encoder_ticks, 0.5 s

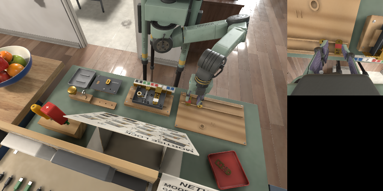R joints -105 104 71 127 68 97 150, 506 223 68, 1 1 -100, 8 -100 -1, 40. Torso joints 604. Base. Camera 931 109 687, -51 -17 -84, -28 96 -2
854,3226,2852,3490,2824,3146,3754,40,604,0,0,2048

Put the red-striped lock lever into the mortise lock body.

824,3209,2848,3548,2823,3140,3781,40,604,0,0,2048
